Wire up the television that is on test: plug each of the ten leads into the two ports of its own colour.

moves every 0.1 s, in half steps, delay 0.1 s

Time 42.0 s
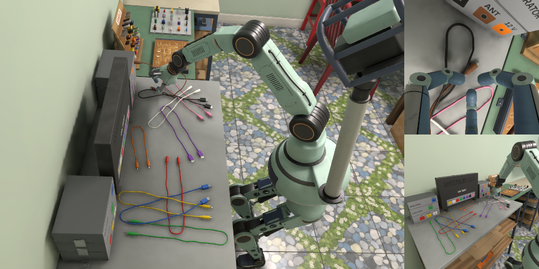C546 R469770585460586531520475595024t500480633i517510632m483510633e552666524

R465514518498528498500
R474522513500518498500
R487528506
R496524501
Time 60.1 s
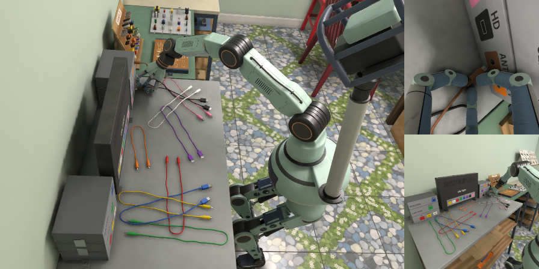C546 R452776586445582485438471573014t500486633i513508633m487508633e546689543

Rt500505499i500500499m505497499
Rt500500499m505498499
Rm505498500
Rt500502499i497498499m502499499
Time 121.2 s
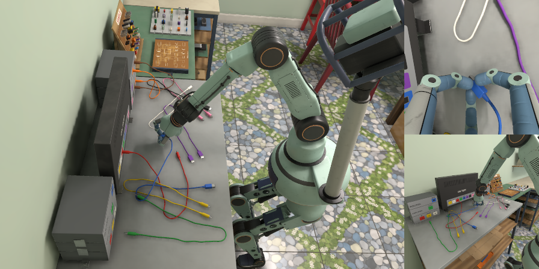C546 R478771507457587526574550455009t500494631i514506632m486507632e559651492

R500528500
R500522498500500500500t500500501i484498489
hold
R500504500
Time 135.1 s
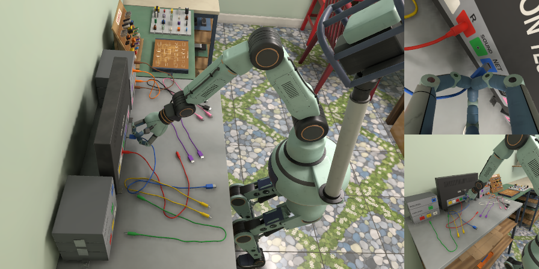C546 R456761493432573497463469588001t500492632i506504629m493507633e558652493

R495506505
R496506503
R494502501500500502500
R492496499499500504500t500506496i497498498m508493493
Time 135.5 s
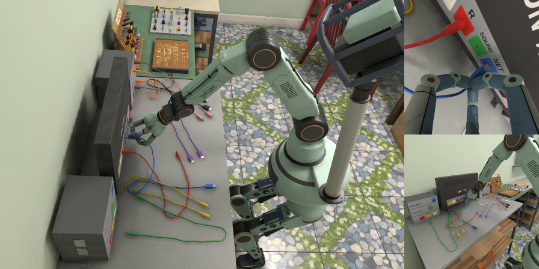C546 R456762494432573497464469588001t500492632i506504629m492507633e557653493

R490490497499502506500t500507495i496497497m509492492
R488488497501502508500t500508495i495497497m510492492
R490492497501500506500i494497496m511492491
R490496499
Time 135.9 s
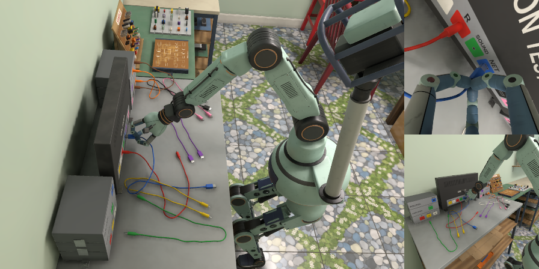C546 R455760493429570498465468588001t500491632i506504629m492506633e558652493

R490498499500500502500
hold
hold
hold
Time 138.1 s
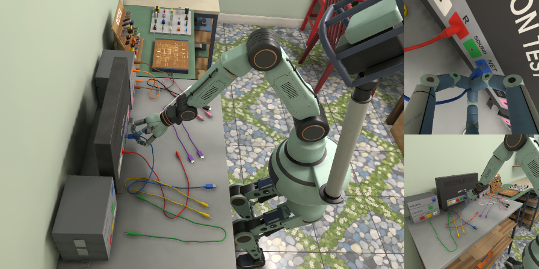C546 R455760494424565498468465588001t500491631i506504628m492506632e556653493

hold
hold
R458498495485500504500
R463498493475500503500
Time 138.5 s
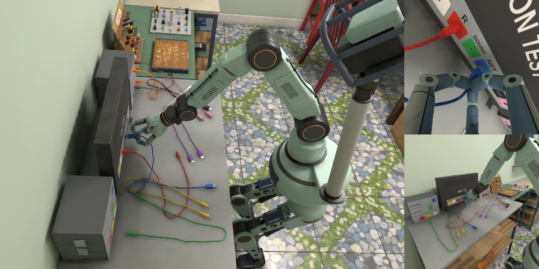C546 R455760494424564495468469589002t500491630i506503627m492506631e556654494

R462498495494500503500
R460496495520502505500
R458496495534502504500
R458498495532500504500
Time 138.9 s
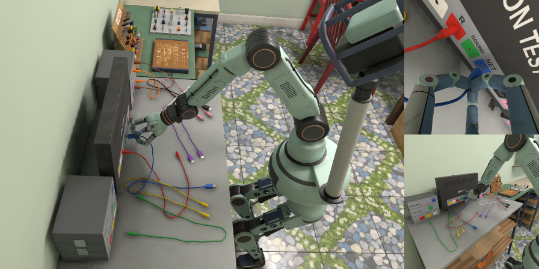C546 R455760494423564498469464588002t500491630i506503627m492506631e556653493

R456500496514500504500
R456502496494500501500
R454500496486500502500
R454500496486500502500
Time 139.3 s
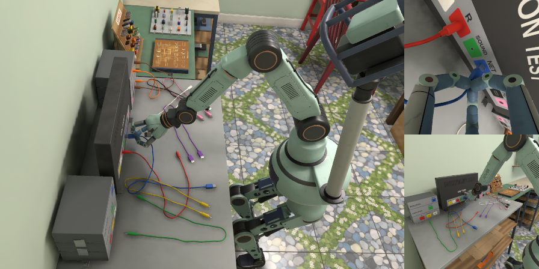C546 R455760494423564501468460586002t500491630i506504627m492506631e556654493

R454498494490500503500
hold
hold
hold
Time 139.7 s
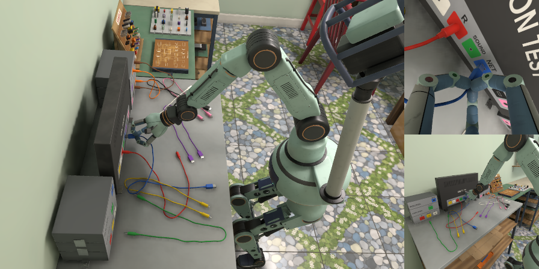C546 R455760494424564498468465588002t500491630i506504627m492506631e556654493

R459498493485500504500
R463498491471500502500
R463498493466500502500
R463498493469500502500
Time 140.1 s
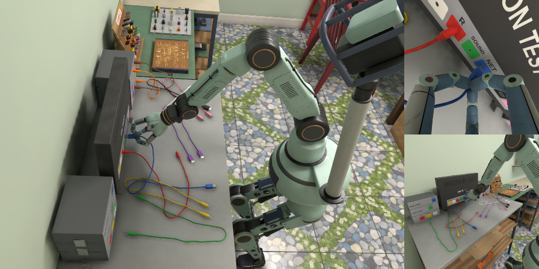C546 R455760494423563489468477592002t500491630i505503627m491506631e556654496

R463498493494500501500
R460498495520500503500
R461498493532500504500
R461500493534500502500
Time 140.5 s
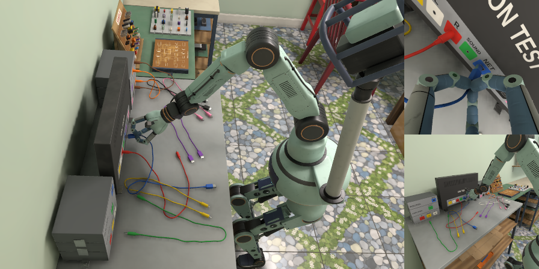C546 R454759494423563491469476592002t500491629i505504627m491507631e556653495

R461504493536500503500
R461508493536500503500
R463510493536500501500
R465510493530500500500
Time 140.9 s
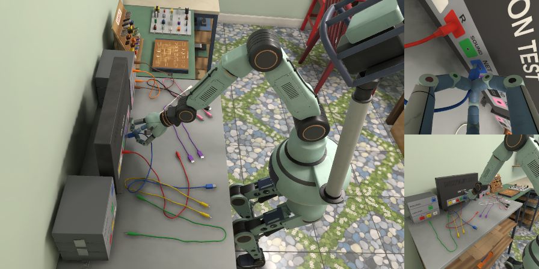C546 R454759494422563506469453583002t500492628i505505627m492509632e556653491

R463512491506500501500
R461512491482500500500
R461510493470500500500
R459508493468500500500
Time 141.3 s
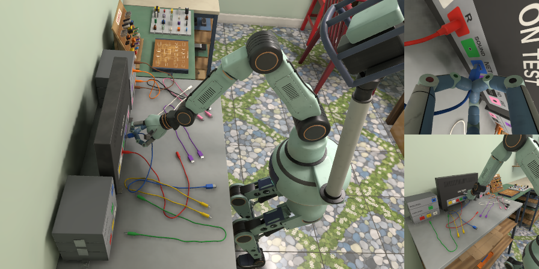C546 R454759494422563506469454583003t500493628i505505627m491510631e556654492

R461508493480498499500
hold
hold
R459506491500500500500
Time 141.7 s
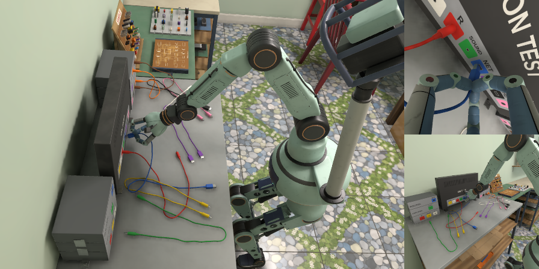C546 R454759494423564498469465588003t500493628i505505627m492510631e556653493

hold
hold
R464510485
R468512482
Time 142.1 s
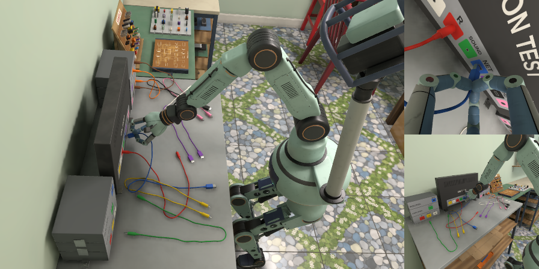C546 R454759494423564498469465588003t500493628i505505627m492510631e556653493

R466510486
R463506489
R463506493
R461508493
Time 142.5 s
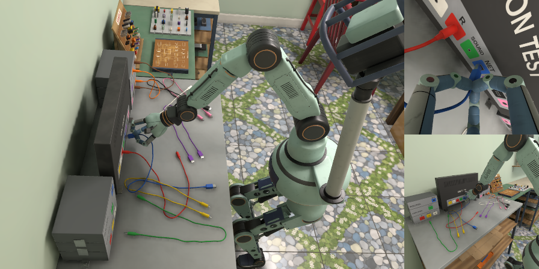C546 R454760494423564499469465589003t500493628i505505627m491510632e556653493

R461512491
R459512489
R459510489
R457506488
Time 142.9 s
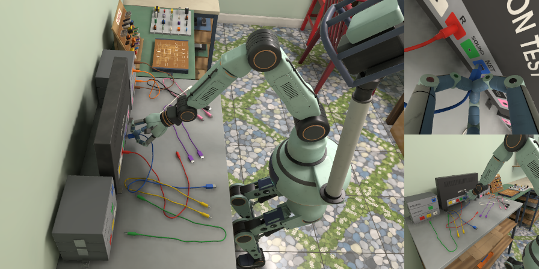C546 R454760494423564499469465588003t500493628i505505627m491510631e556654493

hold
Rt500511496
hold
hold
R479506489t500510497i492492495m516485488
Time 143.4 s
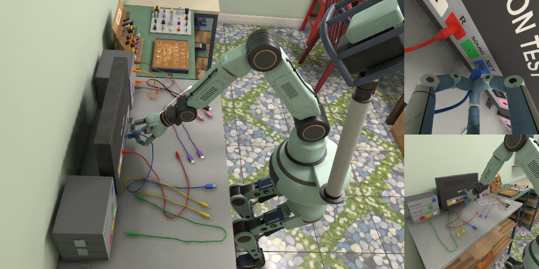C546 R454760494423564499470465589003t500493628i505505627m491510632e556654493

R501506490t500509497i493493496m515486489
R513508492t500509497i494494496m514486489
R519504496t500508496m513487489
R516500500t500507496i495496496m510489491
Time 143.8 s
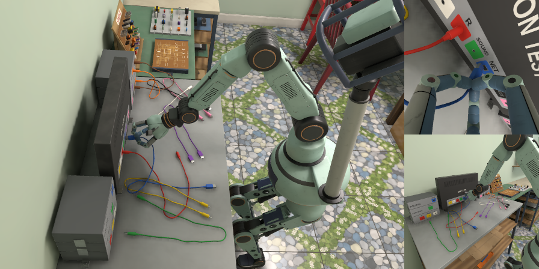C546 R457761492423563498469465588001t500493632i506504630m493509634e557652493

Rt500506497i497497497m508490492
hold
hold
R502500500
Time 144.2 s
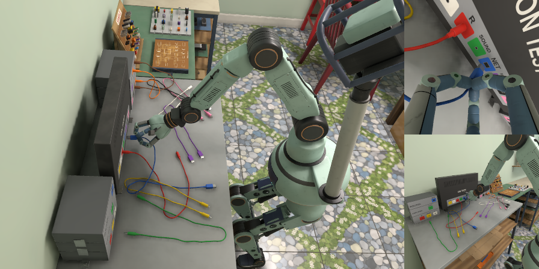C546 R458761493423563498469465588001t500492632i506504630m493508634e558652493

Rm508491493
hold
hold
hold
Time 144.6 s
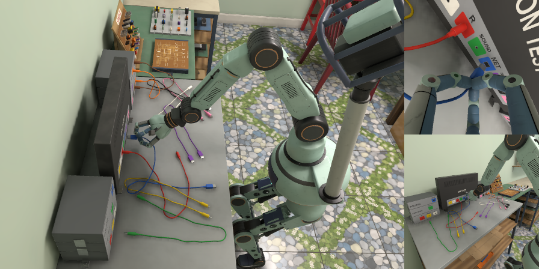C546 R458761493423564498469465588001t500492633i506504630m493508634e558652493

hold
hold
hold
R496496499499504494500
R494492501498510488500
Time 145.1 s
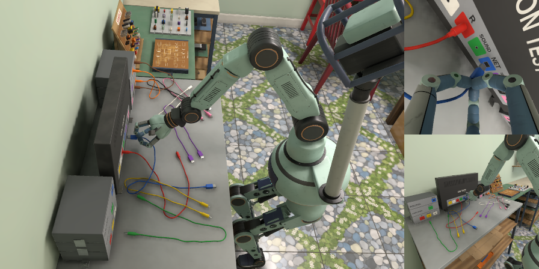C546 R458761493424565499469466589001t500492633i506504630m493508634e558652493

R492490501498512484500
R494492501500510484500
R494498501
R496504503
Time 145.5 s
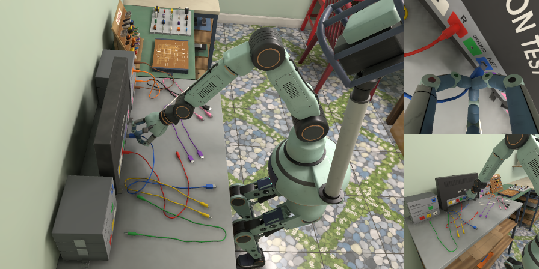C546 R456759493431572503472469591001t500492633i506504630m493508634e559651492

R495508505
R493506505498500500500
R493506505
R493504505m508491492
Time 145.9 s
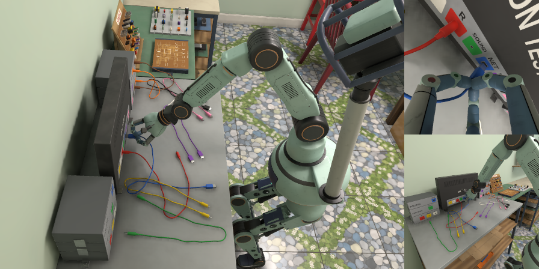C546 R456761494431572503472470591001t500492633i506504630m493508634e558652492

R492502501500500502500t500508495i495497496m509491491
R490500499501500504500t500509494i494496495m510490490
R490498497501500506500i493496495m511490490
R491496495501500508500
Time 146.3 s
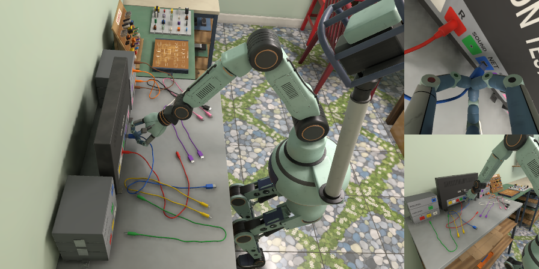C546 R456761494429570503473469591001t500492633i506504630m493508633e558652492

R490496497
hold
hold
hold
R496498499
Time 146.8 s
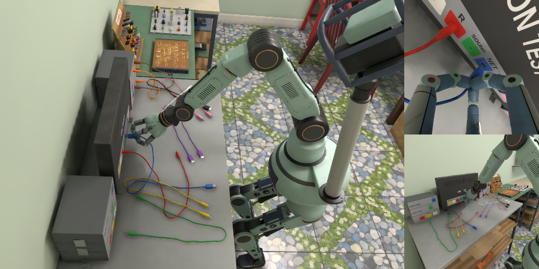C546 R455760493428569503473468591001t500492633i506504630m493508633e558652492

R502498498
R502498496
R502496496
R502496498
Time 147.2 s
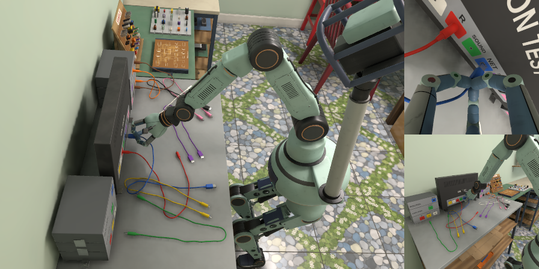C546 R456760493428569503473468591001t500492633i506504630m493508634e558652492

hold
hold
hold
hold
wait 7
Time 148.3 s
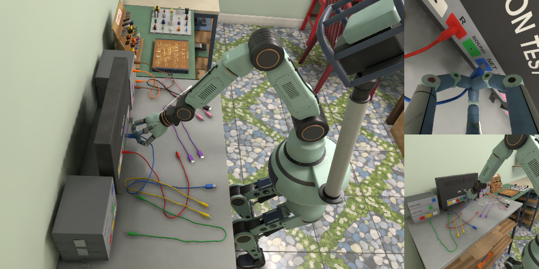C546 R456759493428569503473468591001t500492633i506504630m493508634e559651492

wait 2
R500500500490500501500
R500500500482500500500
R498502500486500500500
R496502499
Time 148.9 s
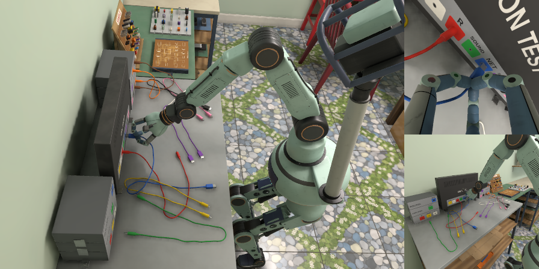C546 R456759493428569497474476593001t500492633i506504630m493508634e558652493

R496502499
R494500499
R492500499
R490500501
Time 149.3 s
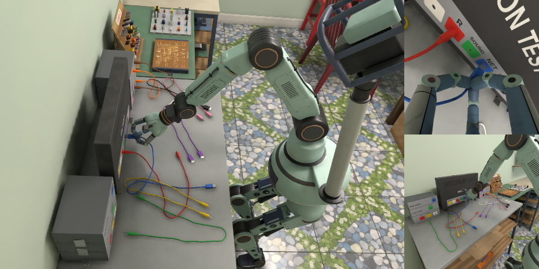C546 R456760493428569497474476593001t500492633i506504630m493508634e558652493

hold
hold
hold
R490500499
hold
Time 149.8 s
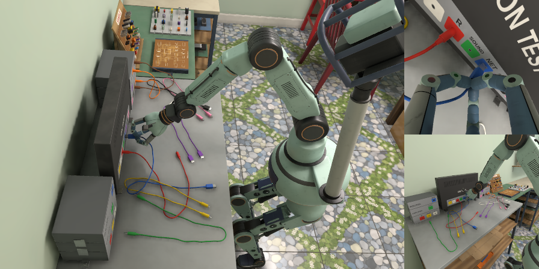C546 R456760493428569497474476593001t500492633i506504630m493508634e558652493

hold
hold
hold
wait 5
R496500499
